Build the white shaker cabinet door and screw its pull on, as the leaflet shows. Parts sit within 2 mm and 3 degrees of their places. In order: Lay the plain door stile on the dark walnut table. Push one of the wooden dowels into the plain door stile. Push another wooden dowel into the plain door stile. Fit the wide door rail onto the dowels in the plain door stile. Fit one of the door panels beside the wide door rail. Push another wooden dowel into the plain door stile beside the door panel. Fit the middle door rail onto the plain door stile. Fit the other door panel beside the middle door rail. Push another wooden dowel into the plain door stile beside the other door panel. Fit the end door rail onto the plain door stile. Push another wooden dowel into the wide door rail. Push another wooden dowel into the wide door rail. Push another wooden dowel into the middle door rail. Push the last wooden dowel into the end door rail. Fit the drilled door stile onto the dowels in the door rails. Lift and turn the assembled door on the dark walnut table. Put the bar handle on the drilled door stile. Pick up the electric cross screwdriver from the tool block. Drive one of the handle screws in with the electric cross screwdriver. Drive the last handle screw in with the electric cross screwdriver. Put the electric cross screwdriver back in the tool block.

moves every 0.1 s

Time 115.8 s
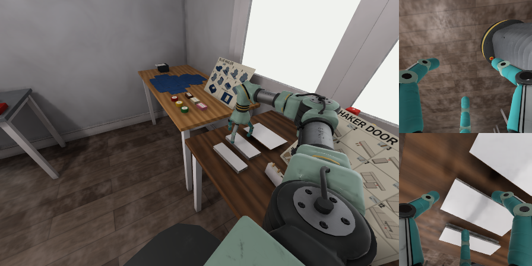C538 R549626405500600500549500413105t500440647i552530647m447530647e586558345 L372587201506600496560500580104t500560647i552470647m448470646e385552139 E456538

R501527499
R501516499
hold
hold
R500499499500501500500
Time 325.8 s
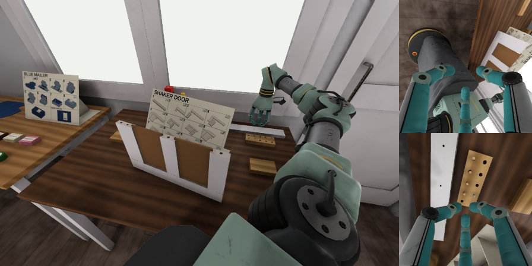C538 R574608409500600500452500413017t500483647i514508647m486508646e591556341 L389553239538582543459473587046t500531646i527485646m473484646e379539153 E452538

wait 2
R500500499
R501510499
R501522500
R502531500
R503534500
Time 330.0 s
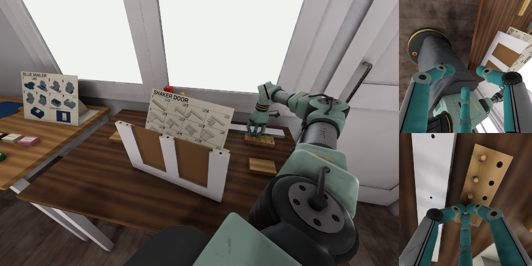C538 R574626410500600500453500412003t500491646i508505646m491505646e590557342 L389553239538582543459473587046t500531646i527485646m473484646e379539153 E452538

R499468498
R499457498500501500500
R499450498
R500453498
R500463498
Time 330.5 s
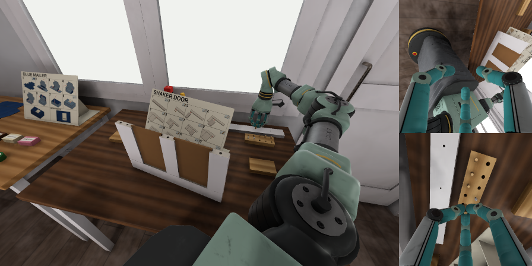C538 R574610410500600501452500412003t500491646i509505646m492505646e591556342 L389553239538582543459473587046t500531646i527485646m473484646e379539153 E452538

R500477499
hold
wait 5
R500498498
hold
hold
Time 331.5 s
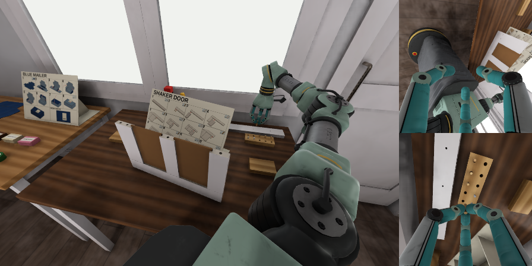C538 R574606410500600500452500412003t500491646i509505646m492505646e591555342 L389553239538582543459473587046t500531646i527485646m473484646e379539153 E452538

R500498498
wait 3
R500495499e498497502 L500495498e499496501
R500488499e498491502 L500489498e499490501
R500480499e498482502 L500481498e499481501
R500471498e498474502 L500473499e499474502
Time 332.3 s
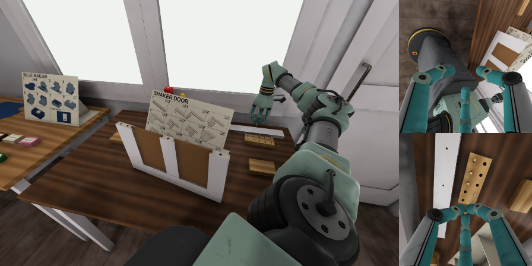C538 R574606410500600500452500412003t500491646i509505646m492505646e591556342 L389552239538582543459473587046t500531646i527485646m473484646e379539153 E452538

R500465498e498469502 L500466499e499468503
R500462498e498467502 L501463498e499467503
R500463499e498467502 L501464498e499467503
R500464499e498467502 L500465498e500467502
R500467499e498468502 L500468498e500468501
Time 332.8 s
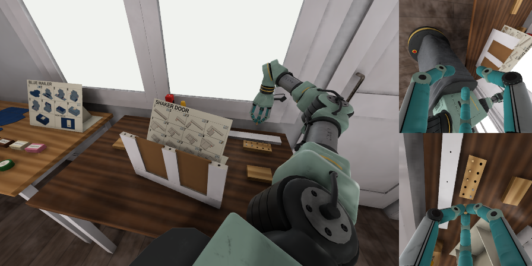C538 R574605410500600500452500412003t500491646i509505646m492505646e590555342 L389551239538582543459473587046t500531646i527485646m473484646e379538154 E452538

R500468498e498469502 L500469498e500469501
R500469498e498470501 L500470498e499470501
R500469498e498470501 L500470498e499471502
R500469498e498470501 L500470499e499470501
R500471498e498469501 L500472499e499471501
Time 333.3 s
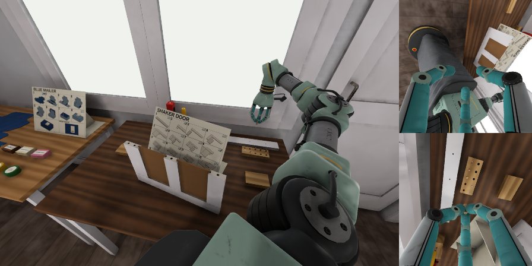C538 R574605410500600500452500412003t500491646i509505646m492505646e590554342 L389551239538582543459473587046t500531646i527485646m473484646e379537154 E452538

R500476499e499471501 L500477499e500474499
R501484499e499479501 L500485498
hold
hold
hold
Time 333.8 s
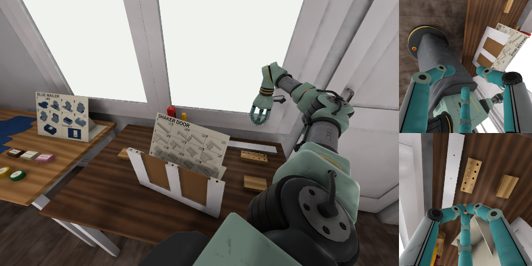C538 R574607410500600500452500412003t500491646i509505646m492505646e591556342 L389553239538582543459473587046t500531646i527485646m473484646e379539153 E452538

hold
hold
R499485498
R498472497
R488455494
R474447490500499500500
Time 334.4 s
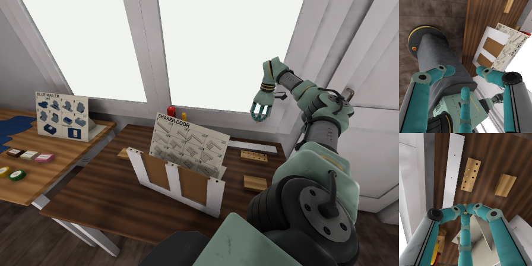C538 R574601410500600500452500412003t500491646i509505646m492505646e590555342 L389553239538582543459473587046t500531646i527485646m473484646e379539153 E452538

R453454484
R436469478 L500499498
R425485473500499499500
R420494471499498500500
R419497471
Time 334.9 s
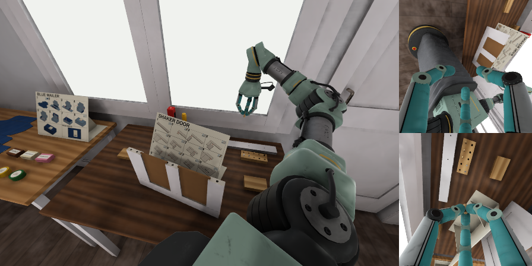C538 R550589402501600501453501411003t500491646i509505646m492505646e586552345 L389553239538582543459473587046t500531646i527485646m473484646e379539153 E452538

R419498471499498501500
R418498471
R418499470500498500500
R418499470
R419498470
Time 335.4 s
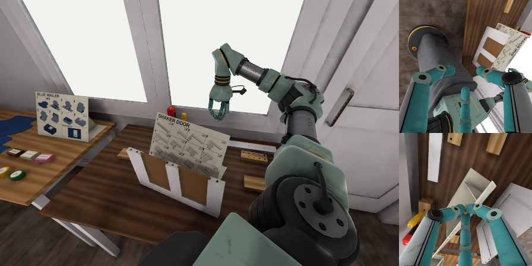C538 R522589392501600500455501411003t500491646i509505646m492505646e573550353 L389553239538582543459473587046t500531646i527485646m473484646e379539153 E452538

R419498471500499501500e447495521
R419498471499498501500e440493520
R419499471e435494518
R418499471e431497515
R418498471500499501500e427500512
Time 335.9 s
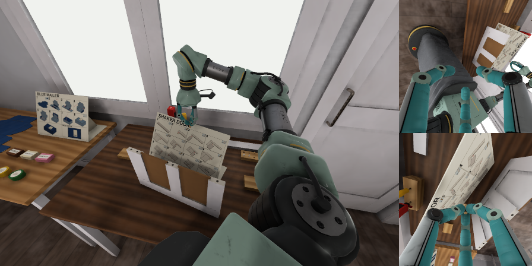C538 R490589381501600500457500410003t500491646i509505646m492505646e551548360 L389553239538582543459473587046t500531646i527485646m473484646e379539153 E452538

R418498471500498501500e426499507
R419498471e423500503
R419499471
R419498471500499500500
R420501472501498501500
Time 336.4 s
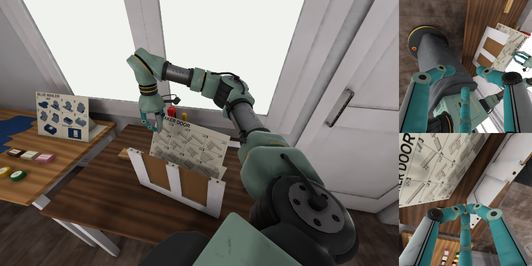C538 R454590369501600499459500409003t500491646i509505646m492505646e522548361 L389554238538582543459473587046t500531646i527485646m473484646e380539153 E452538

R424507473
R432516476
R452525482
R474530490
R491524496
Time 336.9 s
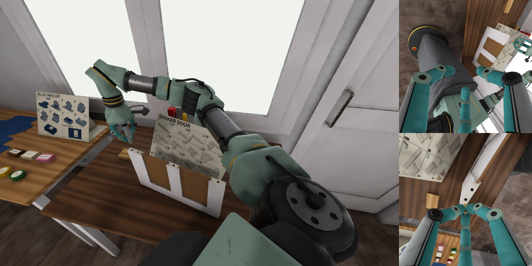C538 R430596361501600500460500408003t500491646i509505646m492505646e499552356 L390554238538582543459473587046t500531646i527485646m473484646e380540153 E452538

hold
hold
hold
hold
hold
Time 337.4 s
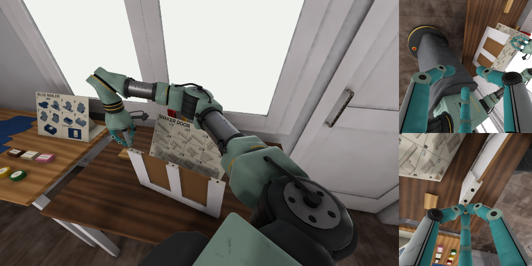C538 R429600361500600500460500408003t500491646i509505646m492505646e499554355 L390554238538582543459473587046t500531646i527485646m473484646e380540152 E452538

hold
R502499500
R503499501
R504500501
hold
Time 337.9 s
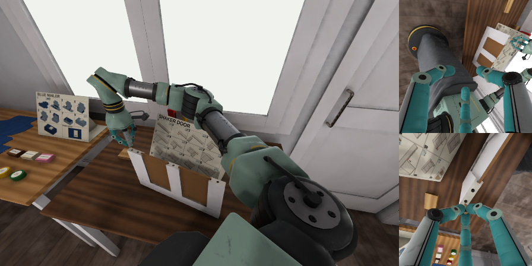C538 R429600361500600500460500408003t500491646i509505646m492505646e499554355 L390554238538582543459473587046t500531646i527485646m473484646e380540152 E452538

hold
hold
R502500499
R502502499
R503504499m507495496
R503504499
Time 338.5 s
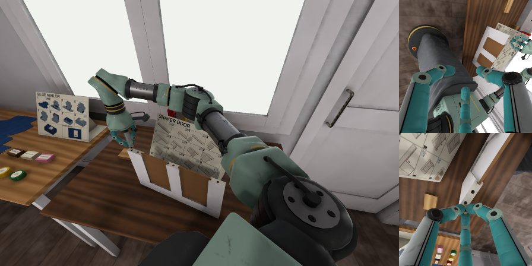C538 R430602361500600500460500408003t500490646i508505646m491505646e499555356 L390554238538582543459473587046t500531646i527485646m473484646e380540152 E452538

R502504499
R502504499
R502503500
R502503500
R502502500
